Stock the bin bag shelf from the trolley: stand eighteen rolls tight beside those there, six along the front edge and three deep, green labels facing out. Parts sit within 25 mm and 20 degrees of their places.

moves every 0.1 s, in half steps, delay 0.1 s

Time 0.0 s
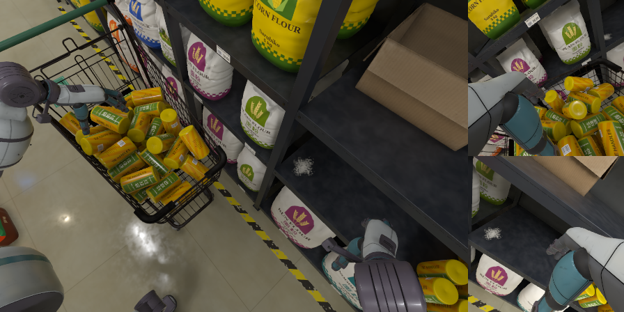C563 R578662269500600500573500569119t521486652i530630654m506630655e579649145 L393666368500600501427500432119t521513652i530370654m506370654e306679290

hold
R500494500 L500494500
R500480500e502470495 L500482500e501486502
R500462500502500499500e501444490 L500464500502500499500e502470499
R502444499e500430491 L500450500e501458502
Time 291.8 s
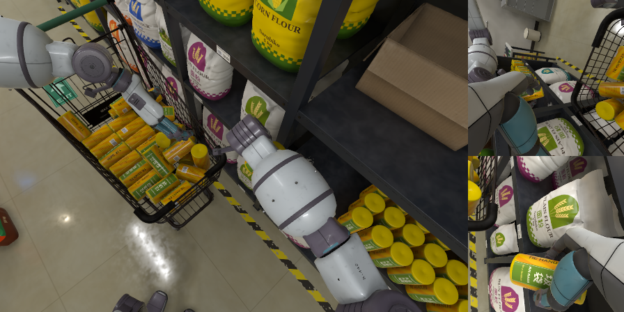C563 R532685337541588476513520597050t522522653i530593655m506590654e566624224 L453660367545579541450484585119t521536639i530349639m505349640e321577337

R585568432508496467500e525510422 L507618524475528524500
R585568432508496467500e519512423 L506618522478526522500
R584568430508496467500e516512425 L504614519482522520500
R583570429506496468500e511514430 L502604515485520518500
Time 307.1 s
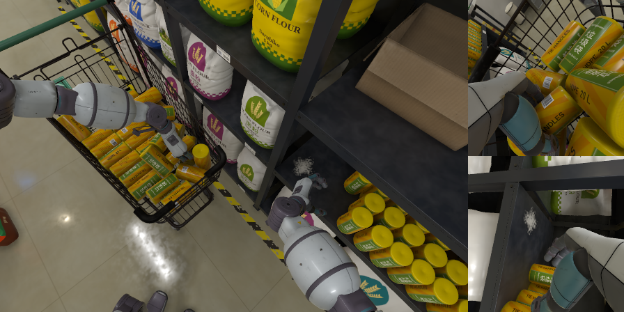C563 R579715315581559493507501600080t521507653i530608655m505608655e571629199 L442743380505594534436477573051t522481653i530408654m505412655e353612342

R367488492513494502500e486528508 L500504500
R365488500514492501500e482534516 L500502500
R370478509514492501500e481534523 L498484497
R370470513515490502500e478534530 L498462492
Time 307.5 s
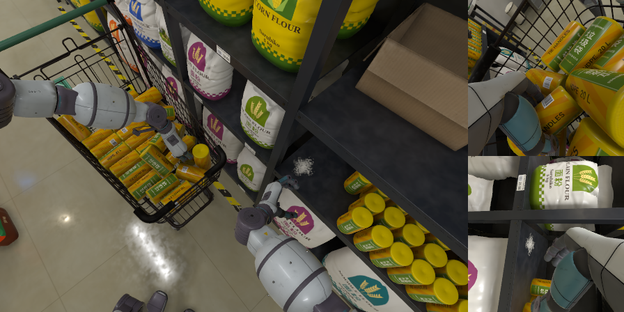C563 R551711314580560504502491600080t521507653i530608655m505608655e569634198 L442743380505594534436477574051t522481653i530408654m505412655e353612342

R372462516517490501500e475532536 L498430492
R372458516517490501500e470534544 L499402491t498479496m501515495
R376456519517492501500e468534547 L499382491
R380454521517492501500e464536552 L495378496495498499500
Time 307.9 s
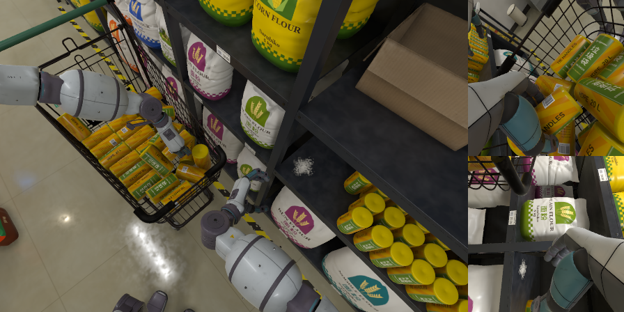C563 R524703318578560517495479598080t521507653i530608655m505608655e564641206 L442727378505594534436477573051t521481653i530408654m505412655e348601343

R380448526517490501500e461532559 L477382512485484495500
R381450527514490501500e458532563 L452402522474472492500
R383442531516490500500e454530567 L445418529466464490500
R387436533516492500500e451524569 L451424527462460488500
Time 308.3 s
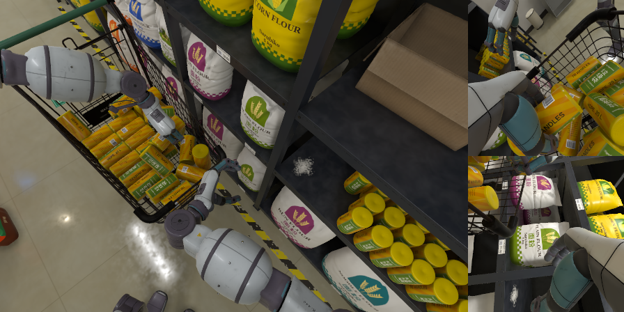C563 R498692323576558529489467594080t521507653i530608655m505608655e556648217 L436704380505597523426488566051t521481653i530408654m505412655e336588342

R391436536517492501500e447522571 L463432520461458489500e440518478
R394432538517490501500e444516574 L473432514459460490500
R396432537514490501500e443512576 L484436505457460491500e457522484
R401426541516492500500e442504577 L495432503459462490500e458532481
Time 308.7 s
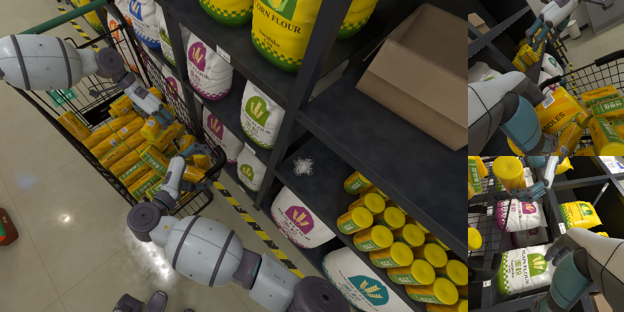C563 R475677331573555541483456588080t521507653i530608655m505608655e544653233 L428689382510599496410511541051t521481653i530408654m505412655e323590338

R402424543517492501500e439498577 L502436499459464490500e465536481
R403422545517490501500e438494575 L510438494457464491500e471536483
R411418547516492500500e441488573 L522436487455464492500e474542483
R421418548514492501500e444482569 L531438481455466492500e477548481
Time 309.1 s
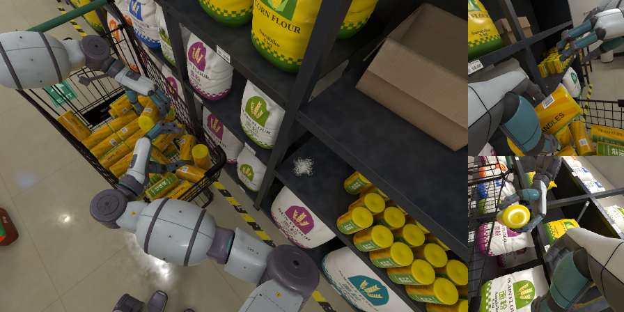C563 R454660341569550552479445581080t521507653i530608655m505608655e531653249 L430674381521593470404525509051t521481653i530408654m505412655e315596334

R432422546513492502500e451476562 L539438479455468492500e482548483
R441434538512494500500e457478552 L547442474457468491500e486546485
R453446531510494501500e465482540 L554448470460472492500e493538488
R465460523507496500500e474486527 L556454469464476491500e499532491
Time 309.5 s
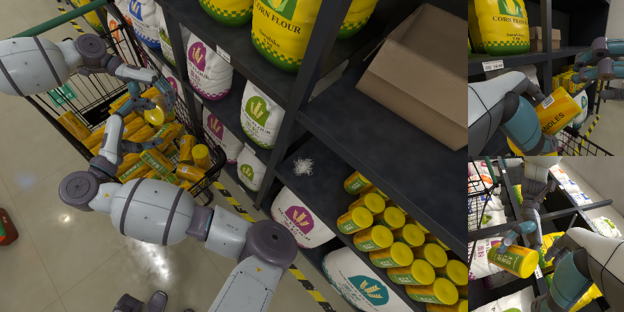C563 R438643351566545560475438574080t521507653i530608655m505608655e518648265 L441660374537576447407528475051t521481653i530408654m505412655e311608330

R481478511e488490514 L549462473471482494500e501524495
R495494503503498501500 L538474477479486496500e502520496
L522486489489492497500
hold
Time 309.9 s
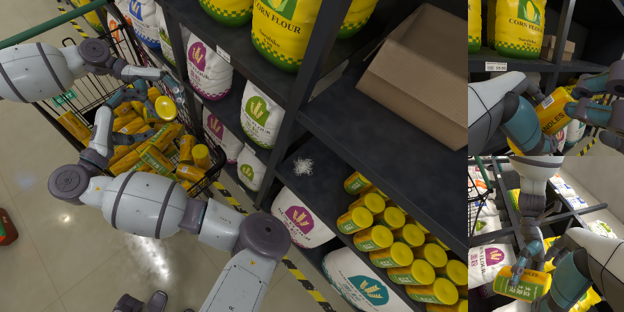C563 R436640353566544561475436573080t521507653i530608655m505608655e516646267 L449653369545566440411526462051t521481653i530408654m505412655e312611329

hold
hold
R499500498
hold
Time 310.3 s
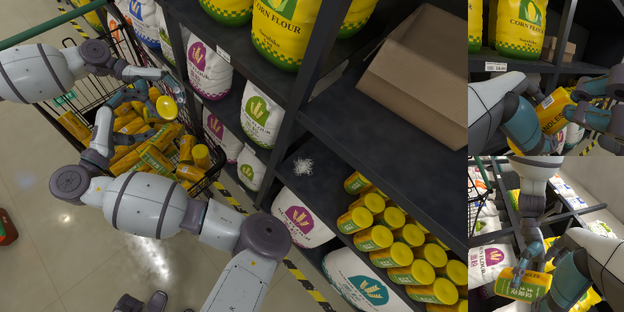C563 R436640353565544562475436573080t521507653i530608655m505608655e516646266 L450653369546565440412526461051t521481653i530408654m505412655e312612329

R500498496 L501500497
hold
hold
hold
R513502506496494505500t500501500i500499500m500499500
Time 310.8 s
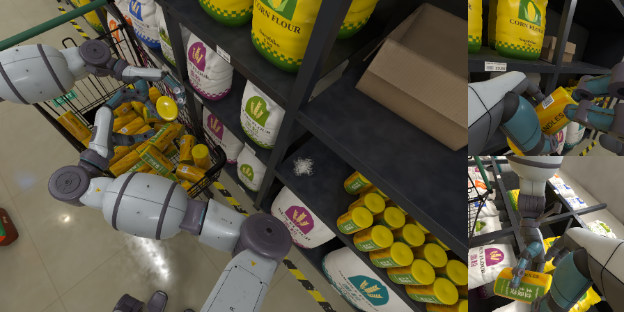C563 R436640352565544562475436573080t521507653i530608655m505608655e516646266 L450653369546565440412526461051t521481653i530408654m505412655e311612329

R528506516492488510500
R541508525491484512500
R544514530491484512500t500501500e558486468
R540522535494488509500e546488475
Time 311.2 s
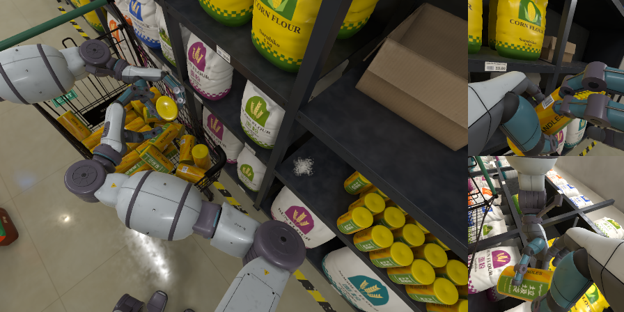C563 R441642356557551564472438574079t521508653i530608655m505607655e523646262 L450653369546565440412526461051t521481653i530408654m505412655e311612329

R534530538e528496481
R527530533e515502486
R520520525e509500492
R510510513
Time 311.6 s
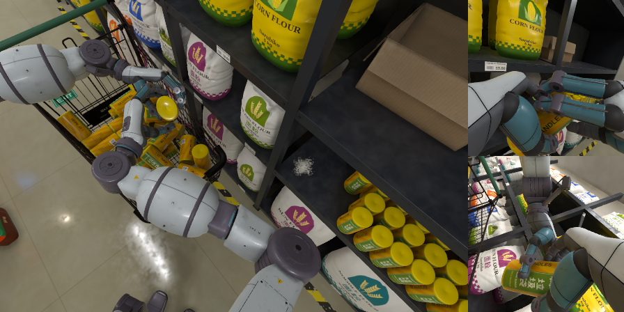C563 R448648363554554565471439574078t521509653i530607655m505607655e530644258 L450653369546565440412526461051t521481653i530408654m505412655e311612329

R504502502 L499498498
hold
hold
Rt500502500i500498500m500498500
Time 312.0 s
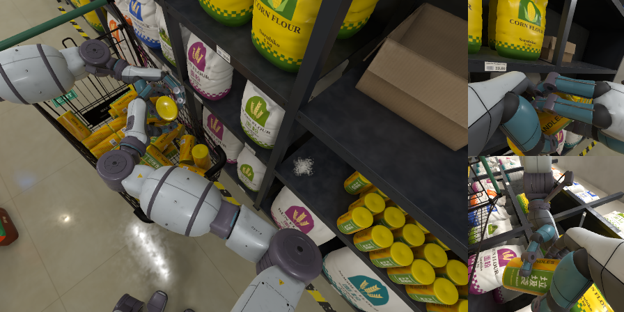C563 R449648364553554565471439574078t521509653i530607655m505607655e531644257 L450653369546565440412526461051t521481653i530408654m505412655e311612329

Rt500505500i500495500m500495500
Ri500495500
Rt500505500i501500500m500495500
Rt500504500i500501500m500495500
Rt500504500m500495500
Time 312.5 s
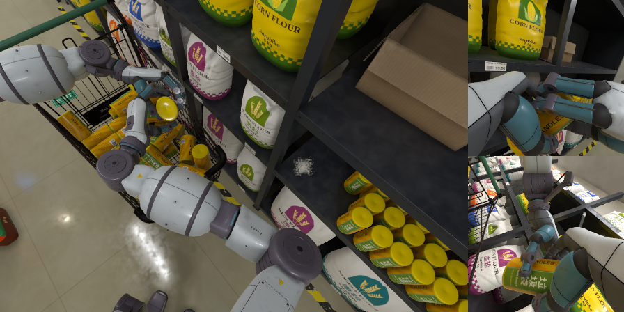C563 R449648364553554565471439574070t521513653i530605655m505602655e531644257 L450653369546565440412526461051t520481653i530408654m505412655e311612329

Rt500499500i500499500m501500500 Lt499479497m502516495
Rt500508499i500493500m500498499
Rt501517499i500488500m500495499
Rt501524497i500484499m500492498
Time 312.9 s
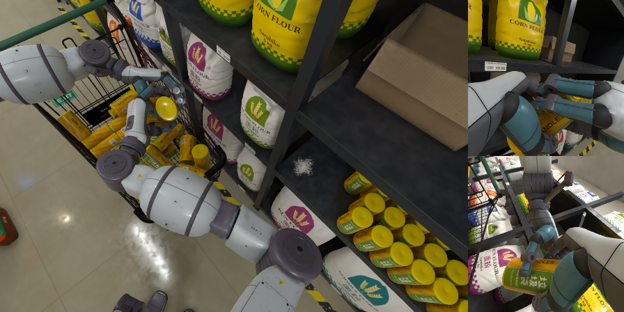C563 R449648364553554565471439574068t521514653i530605655m506601655e531644257 L450653369546565440412526461051t520481653i530408654m506412655e311612329

hold
Rt502524496i499483498m500491498
Ri499483498m500491499
Ri499483498
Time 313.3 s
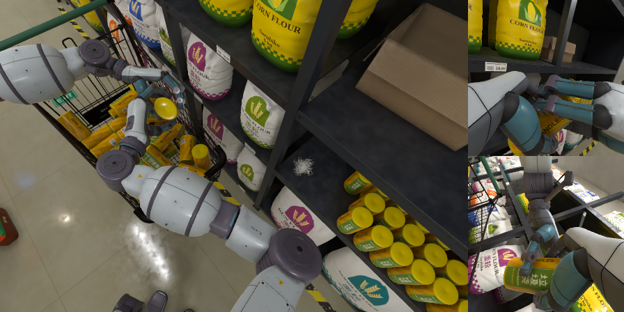C563 R449648364553554565471439574059t521519653i530602654m505596653e531644257 L450653369546565440412526461051t520482653i530408654m507412655e311612329

Rt502522497
Lt501478497i499503500
hold
hold
R499498503
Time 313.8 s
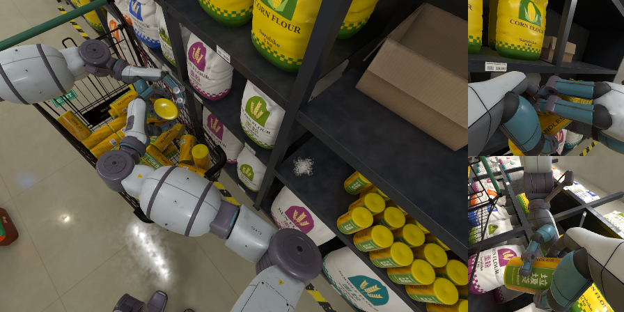C563 R449648364553554565471439574057t521520653i530600654m505594654e531644257 L450653369546565440412526461052t521482653i529408654m507411655e311612329

hold
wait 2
L502502496t500489499i500502500m500509498
R502500499 Lt500499500i500501500m500501500
Lt500501500i500499500m500499500
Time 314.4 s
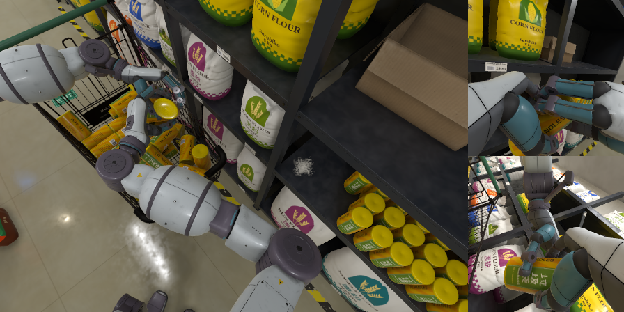C563 R449648364553554565471440574056t521520653i530599654m505593654e530644257 L450653369546565440412526461054t521483653i529407655m506411655e311612329

L501500497
Lt500499500i500499500
L500500500t500499500i500499500m500500499
L498500501t500503500i500496500m500497499
Lt500505500i500491500m500489499
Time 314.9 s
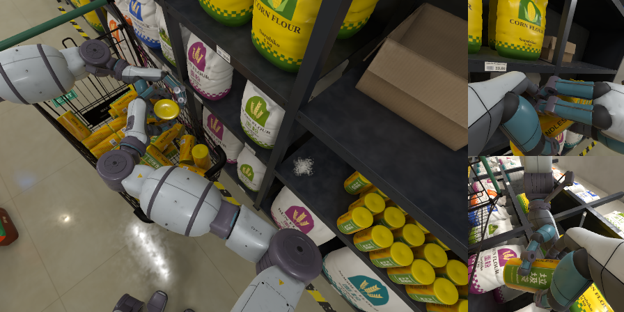C563 R449648364553554565471439574053t521521653i530597654m505593654e531644257 L450653369546565440412526461061t521487653i529404655m506406655e311612329

R500498500 L498498501t501509500i501487500m500484499
Lt501509500i501488500m500483499
Lt500509500i501490500m500488500
Lt500509500i500492500m499491500
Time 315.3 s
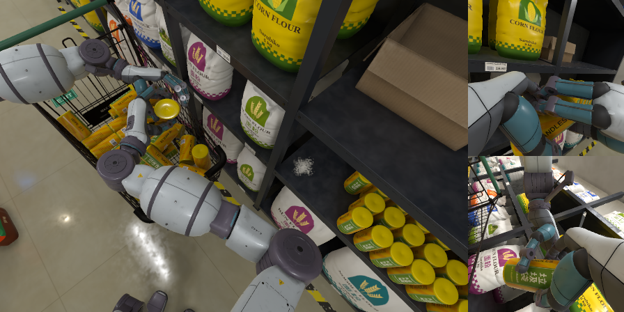C563 R449648365553554565471439574053t522522653i530597654m505594654e531644257 L449653369546565440412526461087t521497653i530389655m506388654e311612329

L500498500t500505500
R501502497 L498496504t500501500m500498500
R513514487497502499500 L489482516
R527532475495504499500 L478466530
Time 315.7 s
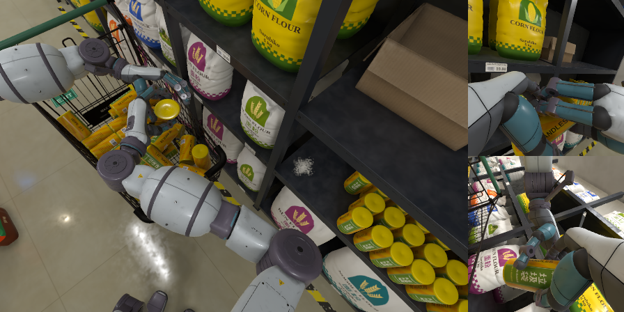C563 R450650364554555564471440575053t522522653i530596654m505594654e531645256 L448652371546565440412526461097t521501653i530384655m506384654e311612329

R542550458493506500500e531512458 L466444544499496503500t500499500
R555564444490506499500e540514446 L461428552501488506500
R567576436487508498500e544516434 L468416543505474516500
R574582432486510497500e544518426 L479420527506460525500
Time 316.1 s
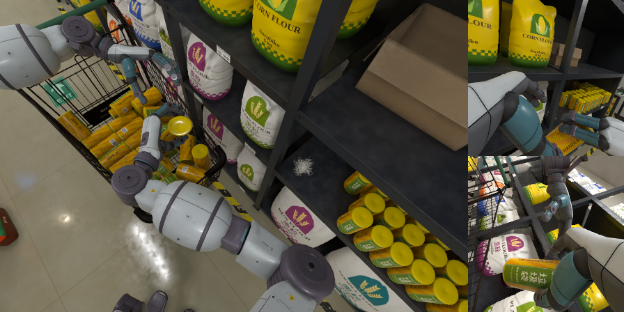C563 R459661355556558559474445579053t522522653i530596654m505594654e537647249 L442640380547567443414523455096t521501653i530384655m506384654e309606329

R579576434486510497500e546510425 L485424518508452528500
R585572435485510498500e547504427 L489440516506450529500
R590568441485510498500e547498427 L491462517505452527500
R592566444485512498500e544492429 L493480519503452528500
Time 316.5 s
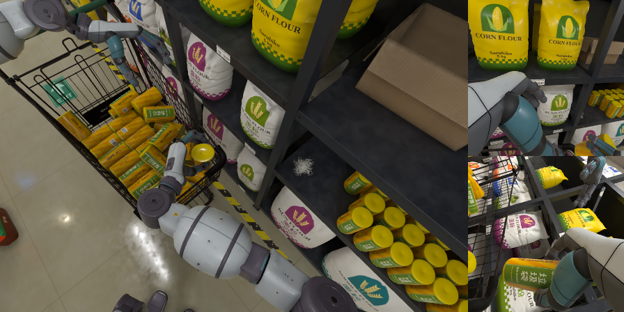C563 R477678340562562549478454586053t522522653i530596654m505594654e547649233 L439626385549579462430509429096t521500653i530384655m506384654e299588325

R596566447483512499500e543488428 L491496520501450529500
R601562446483512499500t500520496i500490499e543482428 L491504520500450528500
R605558446482512497500t500524495i500485498m501491499e541478429 L493516519500450528500
R609554448484512496500e540474431 L493526519499448529500
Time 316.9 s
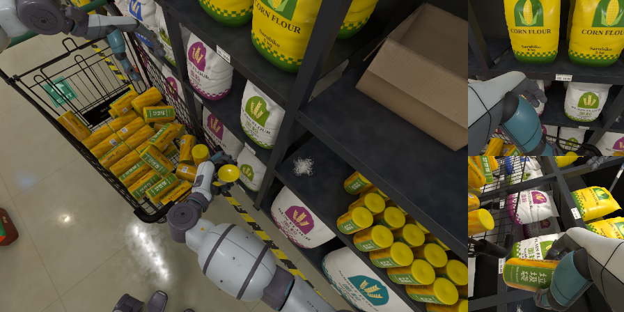C563 R498692328566566536485465593052t522523653i530597654m505594654e557647217 L437626390543588478460497409096t521500653i530384655m506384654e299575325

R611552452485512498500e538470435 L494540520499448529500
R615550454483512499500e536466439 L493552523496448528500
R618542459482512497500e533462443 L495562522493448527500
R622536462482512497500e529462447 L494574520492448526500
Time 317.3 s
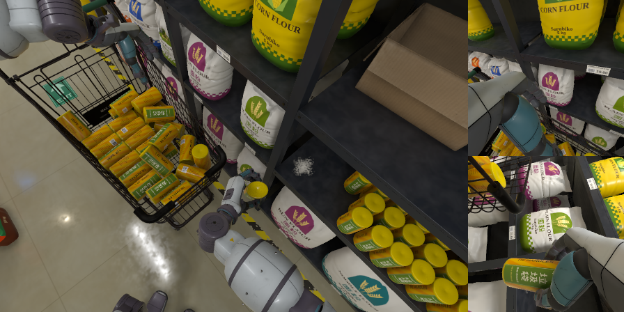C563 R523703318570568521493477597051t521523653i530595654m506593655e565641203 L434635395532594490498490400096t521500653i530384655m506384654e307571330

R624532465482512497500e527462451 L494588520492448526500
R628528467483512499500e525462457 L492600521490446527500
R629520474485512498500e522460463 L493610523489446525500
R630514480485510498500e519462470 L493622523488446523500
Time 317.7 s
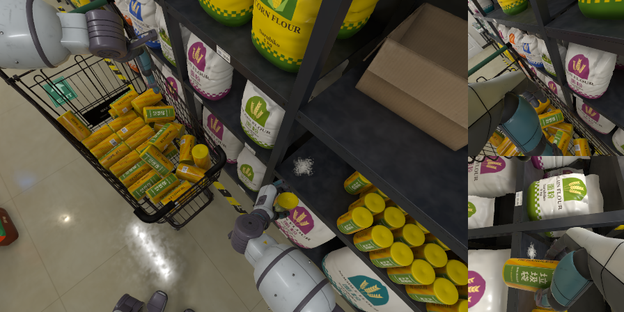C563 R553711309573568504502492600051t521523653i530595654m506593655e572631191 L432657400517598493543486411096t521500653i530384655m506384654e328574339

R632506498486510497500e514466485 L494626520488450519500
R629508513487508498500e509474499 L491636517488452519500
R619508538e504486519 L493638516489456516500
R612508558e499494533 L496636516489460513500
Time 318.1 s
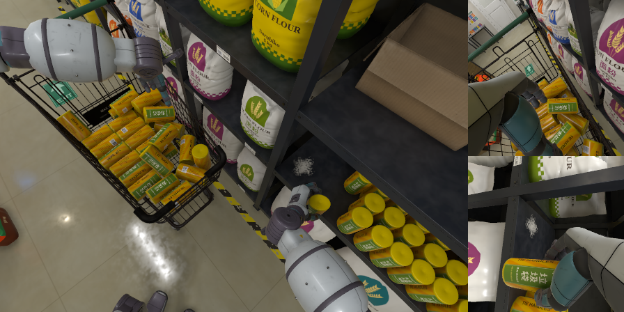C563 R581713312574567495507500600051t521523653i530595654m506593655e574625191 L430683405509599489573486433096t521500653i530384655m506384654e348586344

R598512562500500500500t502523495m500491498e496502540 L494628513490466511500
R585506559e494504541 L496606512494470509500
R564506543e495504534 L495586508495476508500
R545502531e494502525 L496564505497482507500
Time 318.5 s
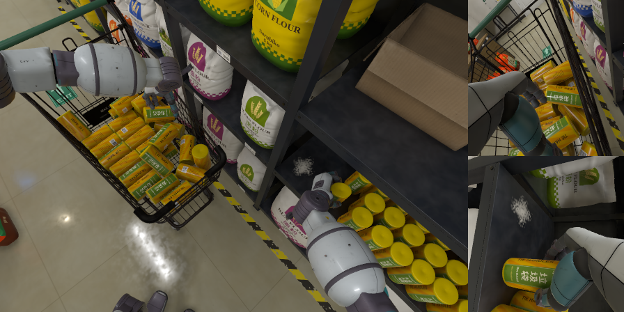C563 R598715323574567494508501600051t521523653i530595654m506593654e573626197 L429705408505599485586488450096t521500653i530384655m506384654e360598345

R525500518 L497534502499490503500
L497514499
hold
hold
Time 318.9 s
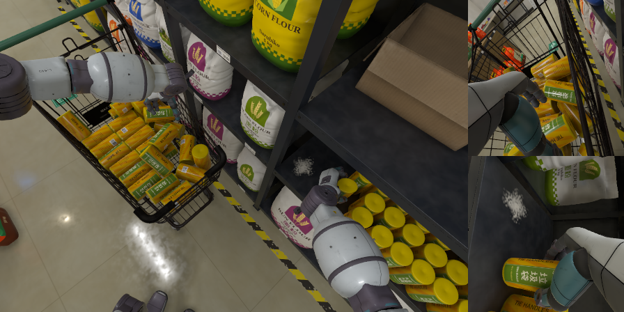C563 R603715326574567495507500600051t522523653i530595654m506593654e572626201 L428712408505599484589489456096t521500653i530384655m506384654e367604344

R512502497499494503500 L489518490
R527506495497488507500 L481540481
R538506493495486508500 L480568475
R537506496497488507500 L486582476501498502500
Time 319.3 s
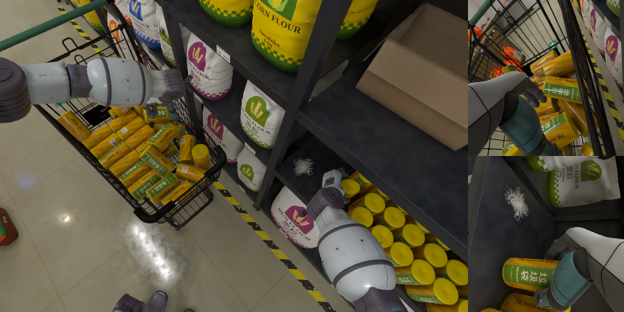C563 R607717325573569497502502600051t522523653i530595654m506593654e573625199 L426718405504599484589489456096t521500653i530384655m506384654e365606344

R531510498499492505500 L490588480
R524514497 L499580487e522542489
R514508501 L504558491
L503542493
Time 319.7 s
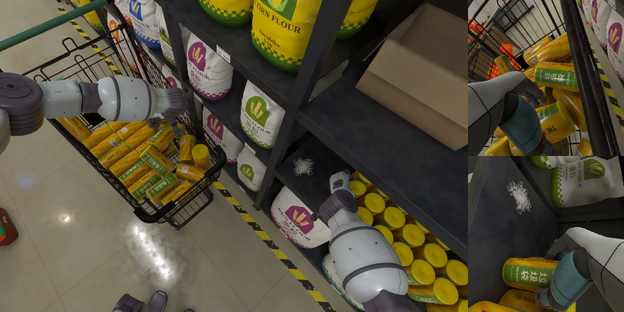C563 R613719325571571500497503600051t521523653i530595654m506593654e573624199 L424736401504599484590490457096t521500653i530384655m506384654e369618341

L501520497502500499500
L501508497
hold
hold
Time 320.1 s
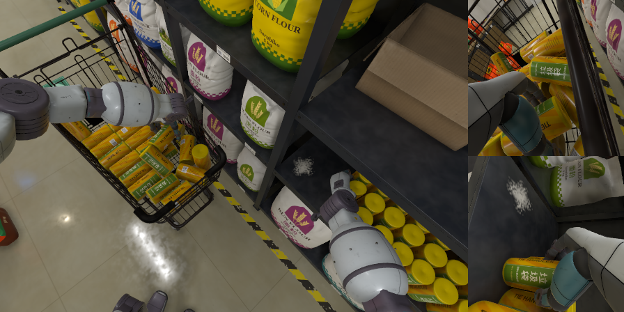C563 R613719325571571500497503600051t522523653i530595654m506593654e573624199 L425739401504599485590490457096t521500653i530384655m506384654e370620340

hold
hold
R500502500
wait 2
Rt501512498i500493499m500496499 Lt500497500i500503500m500504500
Rt499500500i500499500m500499500 Lt500496500i500504500m500505500
Rt500499500i500501500m500501500 Lt500496500i500504500m500505500
Lt500496500i500504500m500505500
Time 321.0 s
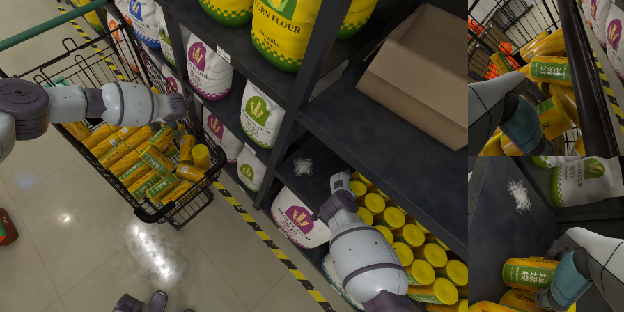C563 R613719325571571500497503600055t521520653i530596654m505594655e573624199 L425739401504599485590490457088t522497653i530388655m506388654e370620340

Rt500501500i500501500m500501500 Lt500496500i500504500m500505500
Ri500501500m500501500 Lt500496500i500504500m499500500
Rt501497500i500505500m500505500 Lt500496500i500504500
Rt501493500i500509500m501510500 Lt500496500i501500500
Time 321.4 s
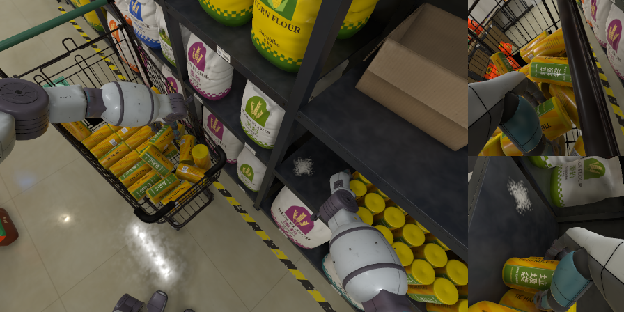C563 R613719325571571500497503600058t521519653i530598654m505596655e573624199 L424739401504599485590490457082t522493653i530391655m506390655e370620340

Rt501488500i500513500m501514500 Lt500496500i500499500m500499500
Ri500509500m500512499 Lt500496500
Rt500494500i500503500m500509499 Lt500496500
Rt500499500i500498500 Lt500496500
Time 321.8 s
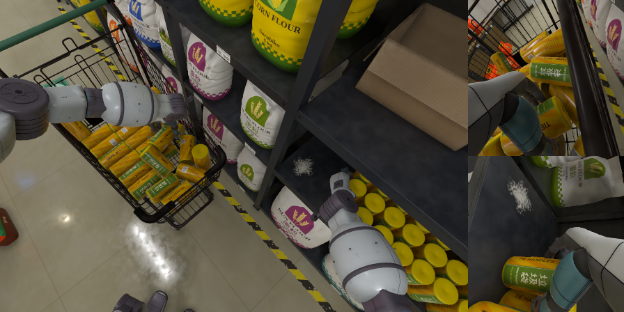C563 R613719325571571500497503600083t522507653i530611654m506611654e573624199 L425739401504599485589490457078t522488653i530390655m505389654e370620340

Lt500496500
hold
Rm500499501 Lt500497500
hold
